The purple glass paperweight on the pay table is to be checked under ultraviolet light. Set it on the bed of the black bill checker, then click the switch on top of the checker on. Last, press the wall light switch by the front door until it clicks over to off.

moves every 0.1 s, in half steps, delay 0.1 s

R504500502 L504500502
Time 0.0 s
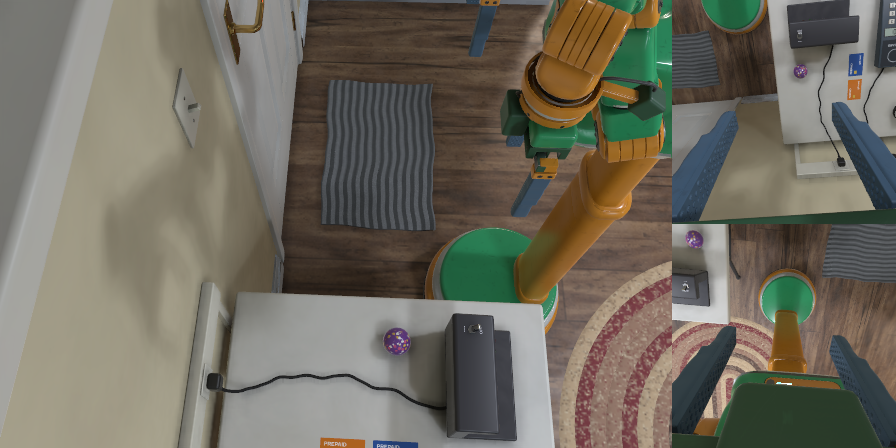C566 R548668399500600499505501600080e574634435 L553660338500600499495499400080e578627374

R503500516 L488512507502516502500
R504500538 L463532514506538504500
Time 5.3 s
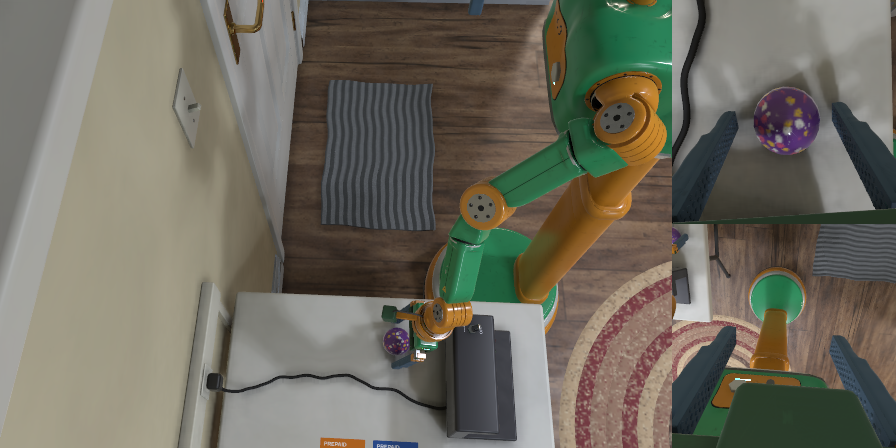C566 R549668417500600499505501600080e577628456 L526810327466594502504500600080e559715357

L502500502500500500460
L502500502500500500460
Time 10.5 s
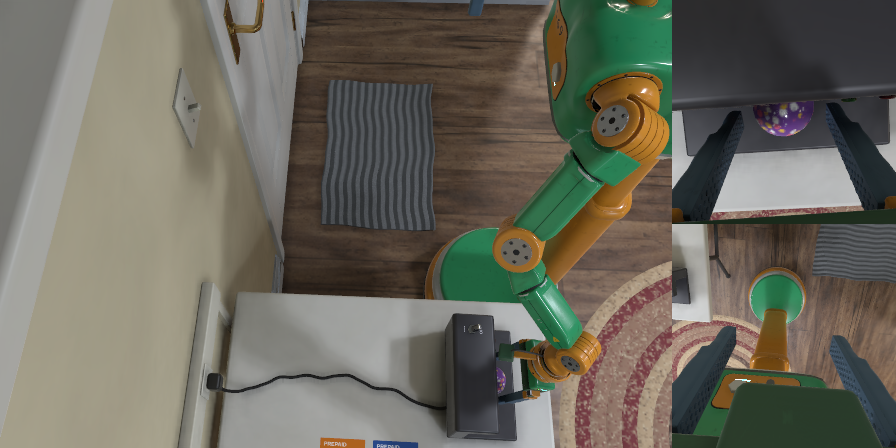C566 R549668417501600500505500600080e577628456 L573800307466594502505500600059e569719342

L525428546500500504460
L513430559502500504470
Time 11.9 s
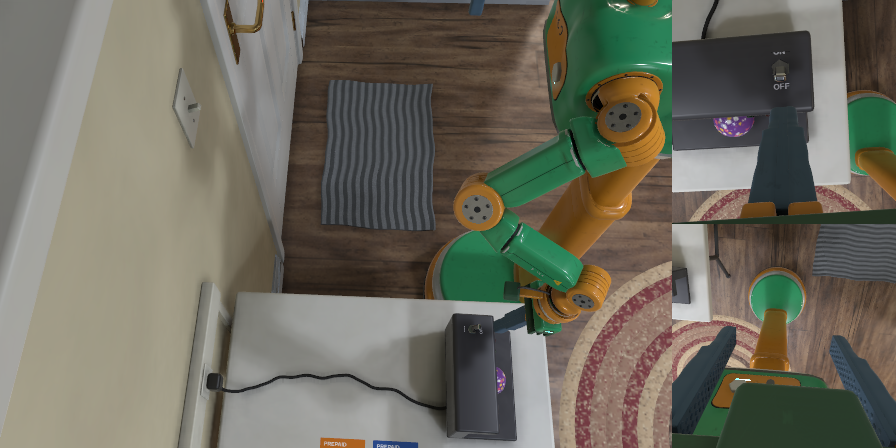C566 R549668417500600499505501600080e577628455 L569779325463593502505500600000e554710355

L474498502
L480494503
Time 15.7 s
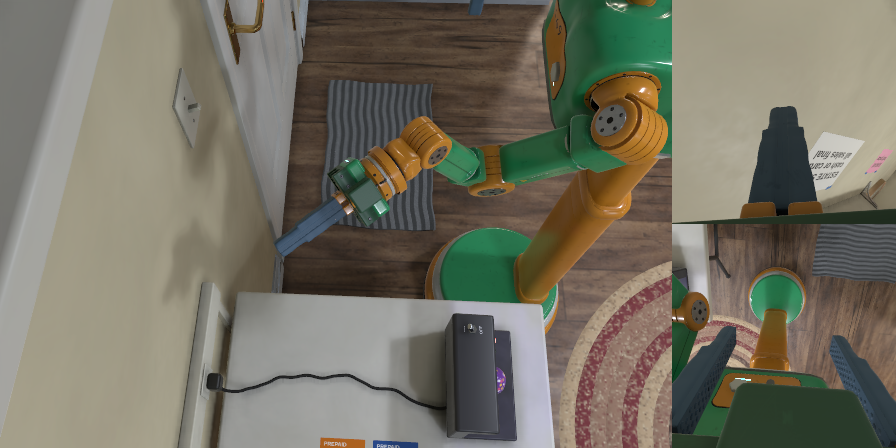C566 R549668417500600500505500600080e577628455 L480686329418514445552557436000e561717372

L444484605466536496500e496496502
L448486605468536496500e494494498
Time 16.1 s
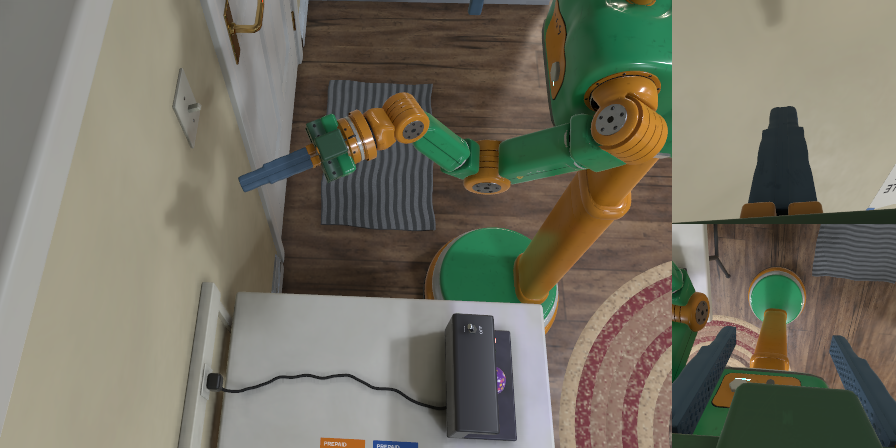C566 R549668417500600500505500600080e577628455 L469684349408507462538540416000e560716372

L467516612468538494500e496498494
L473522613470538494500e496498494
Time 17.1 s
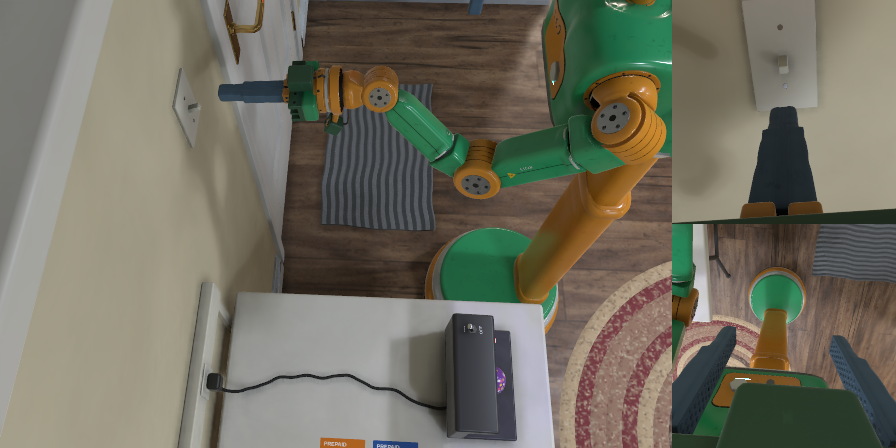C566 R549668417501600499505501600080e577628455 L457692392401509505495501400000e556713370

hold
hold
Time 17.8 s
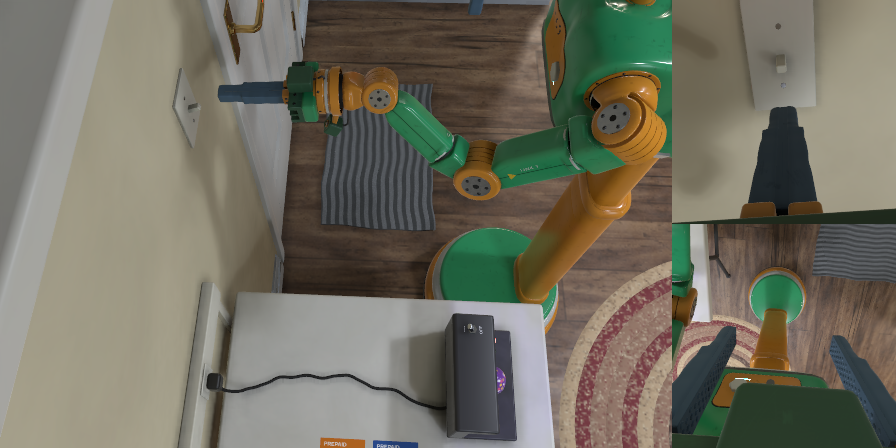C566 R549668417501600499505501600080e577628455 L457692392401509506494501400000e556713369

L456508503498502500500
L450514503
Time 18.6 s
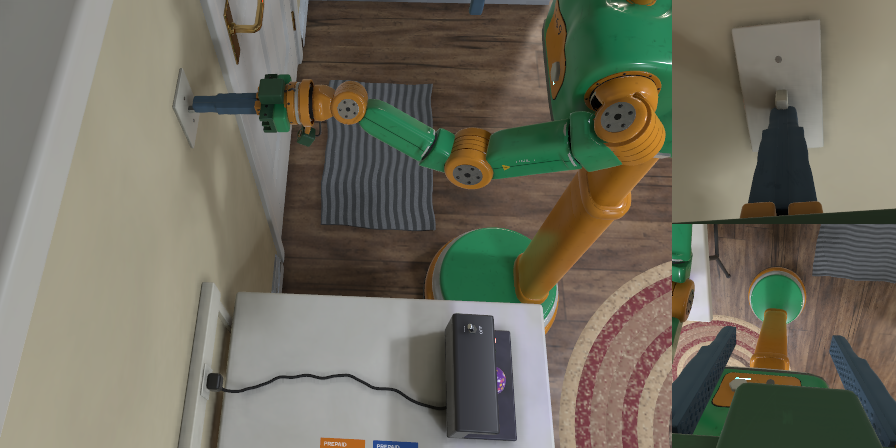C566 R549668417500600499505501600080e577628455 L446699393401508506494500400000e552707371

hold
hold
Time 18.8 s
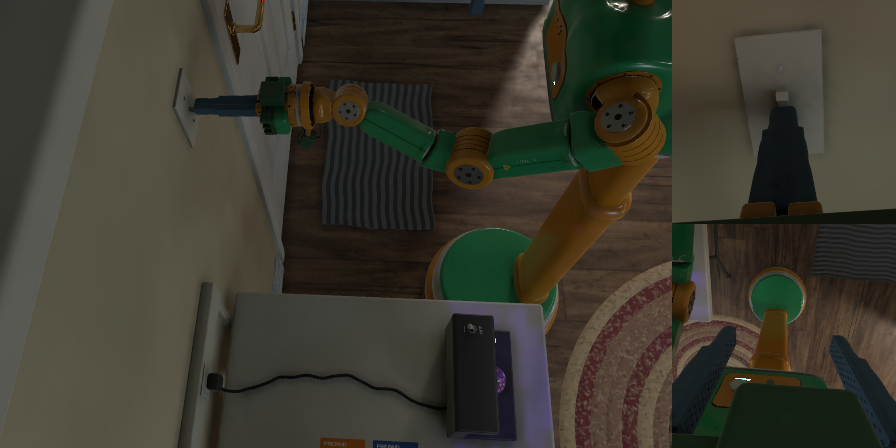C566 R549668417500600499505501600080e577628455 L446701393401509506494500400000e552707372

L504498498
L510498499
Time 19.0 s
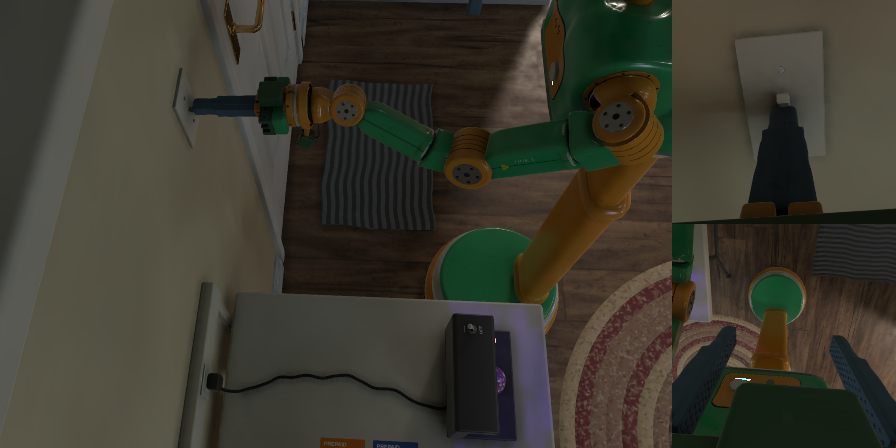C566 R549668417501600499505501600080e577628455 L445701393401509506494500400000e552707372

L532494498
L554494497500500500540
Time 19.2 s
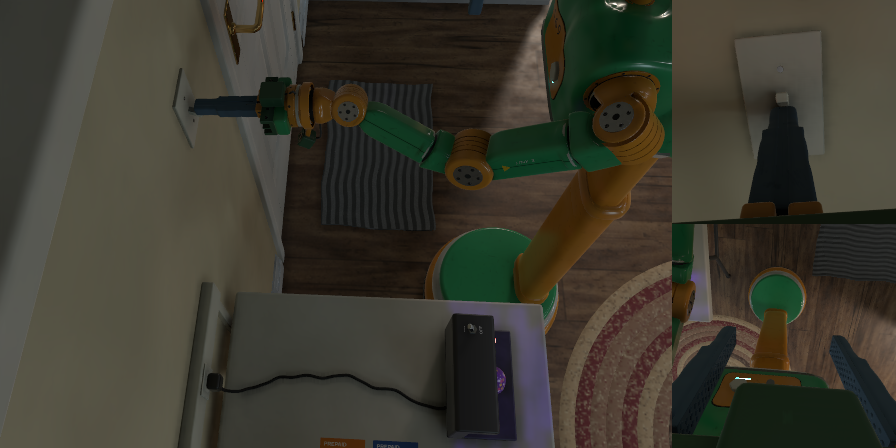C566 R549668417501600499505501600080e577628455 L446701393401509506494500400000e552708371

L566520498500500500540
L564546498500500500540
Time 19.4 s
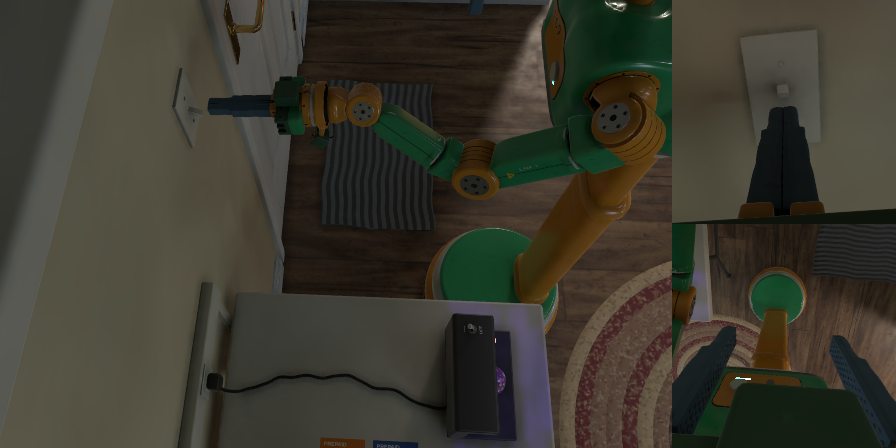C566 R549668417501600499505501600080e577628455 L453701392401509506494500400010e555712369

L552550497500500502540
L538542498500500502540
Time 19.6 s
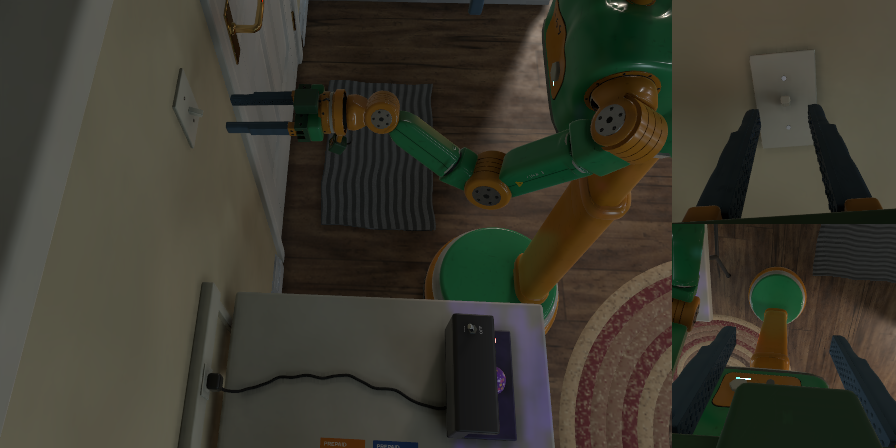C566 R549668417501600499505501600080e577628455 L459706392401509507493500400050e561718368

L522524499
hold
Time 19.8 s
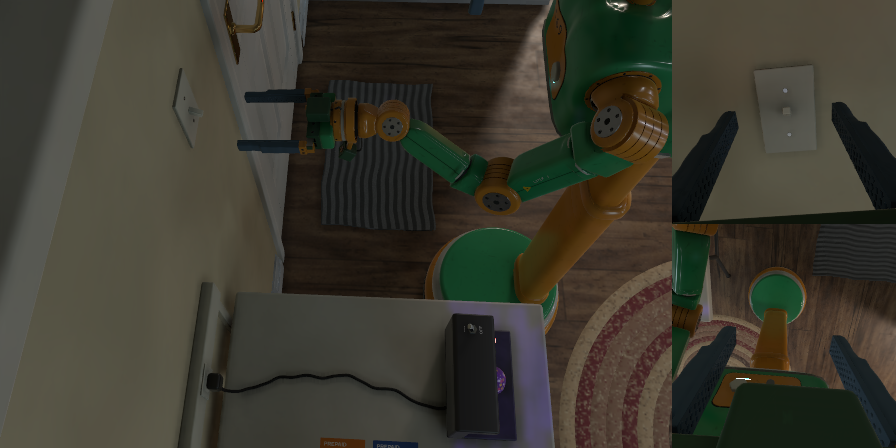C566 R549668417501600499505501600080e577628455 L462710392401508507493500400080e566722367

hold
hold
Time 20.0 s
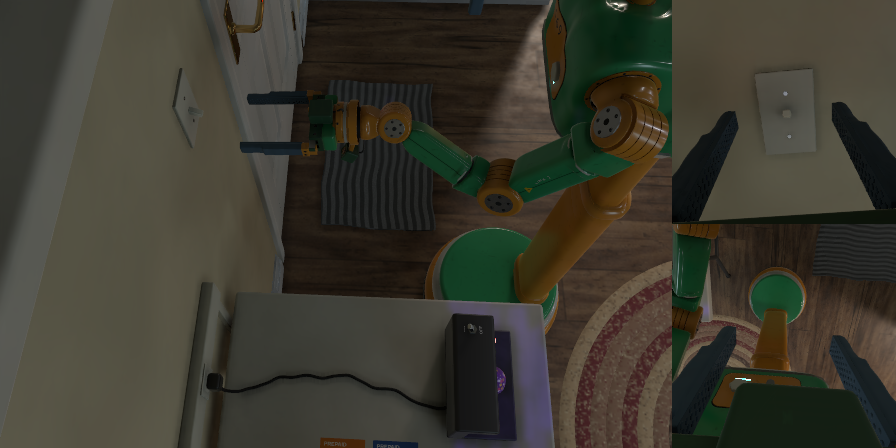C566 R549668417501600499505501600080e577628455 L463711392401508506493500400080e567723367

hold
hold
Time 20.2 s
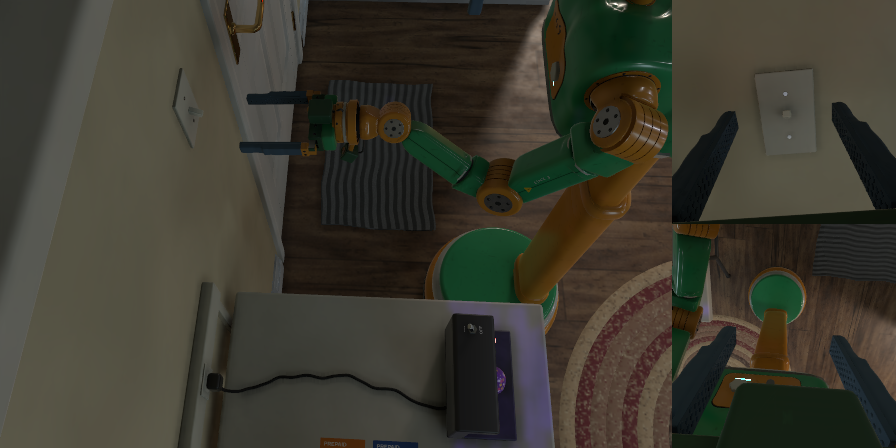C566 R549668417501600499505501600080e577628455 L463711392401508506494500400080e567723367

hold
hold
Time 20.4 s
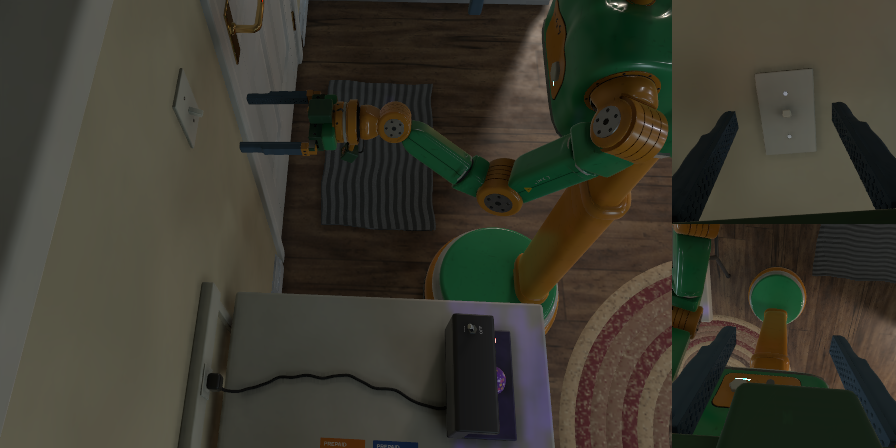C566 R549668417501600499505501600080e577628455 L463711392401508506494500400080e567723367

hold
hold
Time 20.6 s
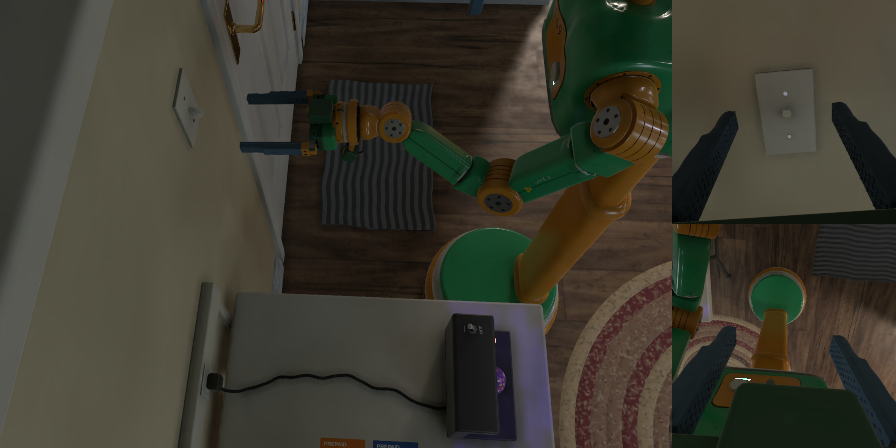C566 R549668417500600499505501600080e577628455 L463711392401508506494500400080e567723367

hold
hold
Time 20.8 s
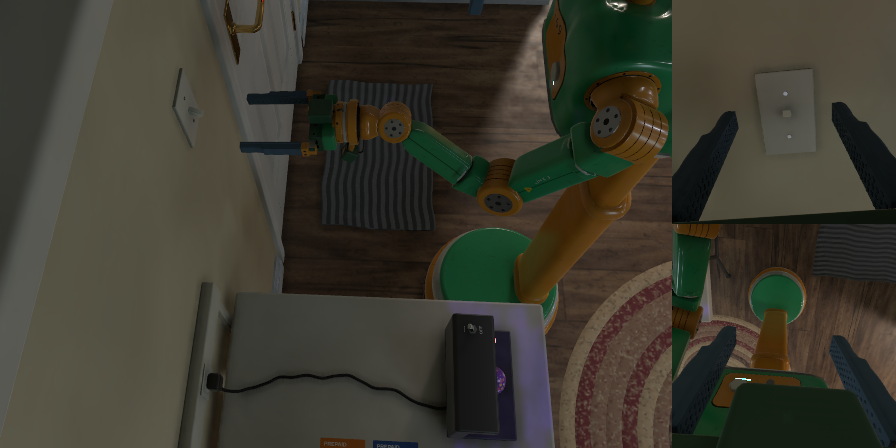C566 R549668417500600499505501600080e577628455 L463711392401508506494500400080e567723367

done
